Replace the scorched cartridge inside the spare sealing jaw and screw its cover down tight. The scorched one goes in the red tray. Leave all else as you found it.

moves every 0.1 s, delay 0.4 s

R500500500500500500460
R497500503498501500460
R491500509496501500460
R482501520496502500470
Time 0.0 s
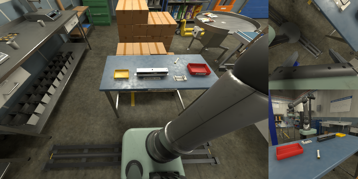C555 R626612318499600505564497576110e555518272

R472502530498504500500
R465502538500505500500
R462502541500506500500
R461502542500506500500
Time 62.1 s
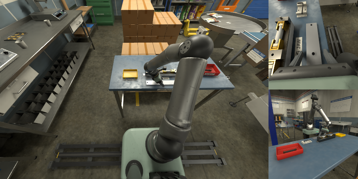C555 R569655378564577500501500400072e557543322

R500499500500500500490
hold
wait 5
R499498500
hold
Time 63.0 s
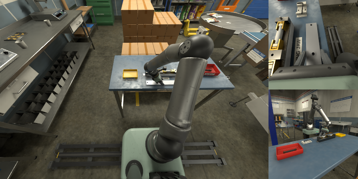C555 R569655378564577500501500400050e557543322

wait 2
R500495500
R500488501
R500477503
R499467507
R500463516
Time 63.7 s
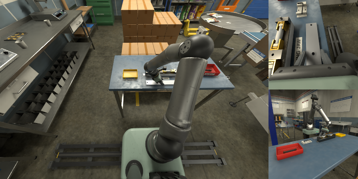C555 R569654378564577500501500400050e557543321

R500466527
R500478539e503511513
R499490545
R501500542
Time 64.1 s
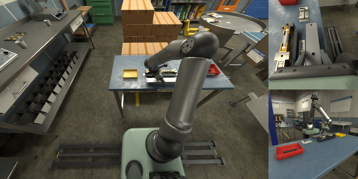C555 R569645379564577500501500400050e556539317

R499505532
R500506518
R500505507
R500502502
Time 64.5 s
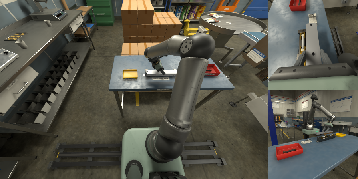C555 R569635393564577500501500400050e557543322

hold
hold
hold
hold
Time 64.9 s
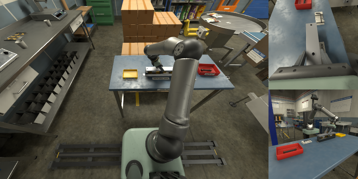C555 R569638404564577500501500400050e556550328

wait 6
R499500499
R499502499
R499503500
R499504500
R500505500
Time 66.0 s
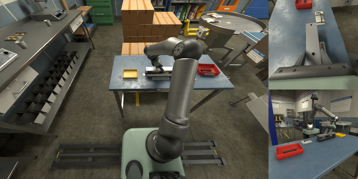C555 R569638405564577500501500400050e556550329

R500505500
R500504499
R500502499
hold
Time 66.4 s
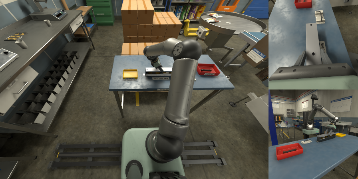C555 R569640405564577500501500400050e556551329

hold
hold
R500501500500500500518
hold
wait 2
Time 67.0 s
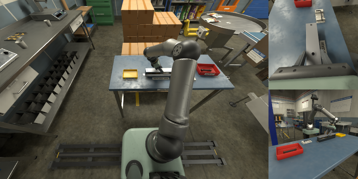C555 R569642405564577501501500400050e556552330

R500498500
R500493500500499501500
R500489500497496505500
R500487500493491513500
R500488500490484522500
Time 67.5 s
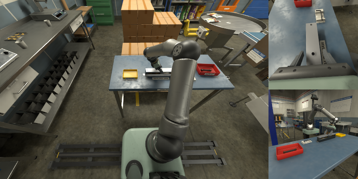C555 R569642405564577501501500400068e556552330

R500491500488475530500e546498481
R499497500488468532460e552508484
R498500500490464529460
R496501501494467523460
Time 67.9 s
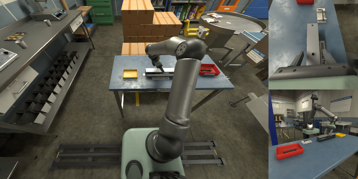C555 R569638404557582501508495400068e559549327

R497502501498476515489
R498502500499486508500
R499501500500494503500
hold
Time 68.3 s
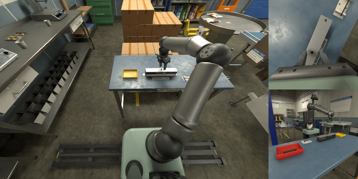C555 R568635404515599500555492417029e579551320

hold
hold
hold
R500501500
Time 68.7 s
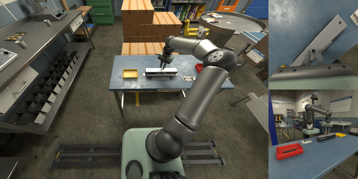C555 R567636405500600500574500433018e586555319

R500504500
R499506500
R499507500
R500507500
R500505500500500500482
hold
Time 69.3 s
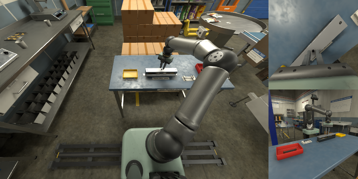C555 R567637405500600500574500433018e586555319

hold
hold
R500501499499504500500
R500501499499524500500
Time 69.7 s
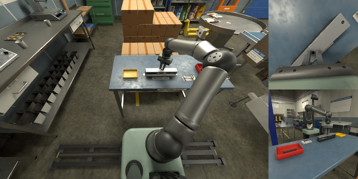C555 R567640405500600500574501433009e586556320

R500501499500546500500e490493501
R500501499500555500500
R499501500499556500500
R499501500499557500500
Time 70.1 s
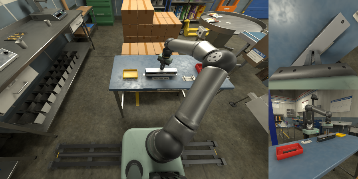C555 R567640405500600500572500431008e586556320

R499501500500557500500
R500501500500557500500
R500501500500556500500e488494501
R500501500500556500500
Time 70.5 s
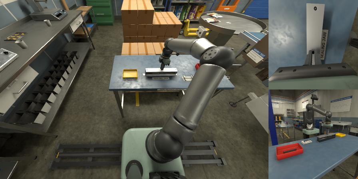C555 R567639405500600500514500401008e580552320

R500501500500556501500
R500501500500556500500
R500501500500557500500
R500501500500556500500
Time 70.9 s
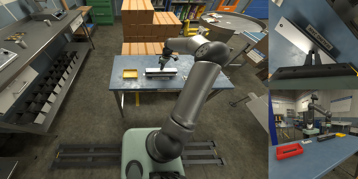C555 R567639405500600500425500434008e574548320

R500501500500556500500
R500501500500556500500e488498502
R500501500500556500500
R500501500500556500500
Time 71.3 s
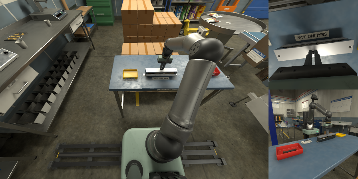C555 R567640405500600500401500515008e566546321

R500501500500557500500
R500501500500557500500
R500501500500556500500
R501501500500556500500
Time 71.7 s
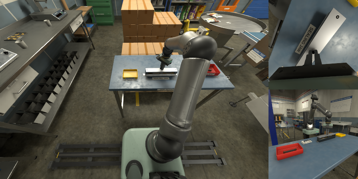C555 R567640405500600500447500585008e560544322

R500501500500556500500
R500501500500556500500e489500503
R500501500500553500500
R500501500500532500500
